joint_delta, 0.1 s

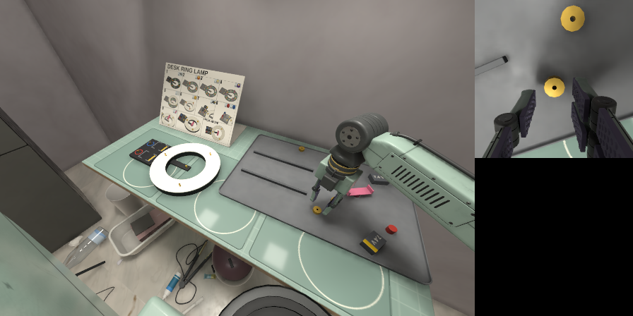R joints 68 96 -76 123 103 -98 -101, 614 -36 64, 0 0 -100, -37 -93 0, 36. Torso joints 586. Base. Head 28 43. Camera 229 39 520, 64 35 -68, 47 -88 0

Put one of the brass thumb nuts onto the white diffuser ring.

R501484478509475511427500
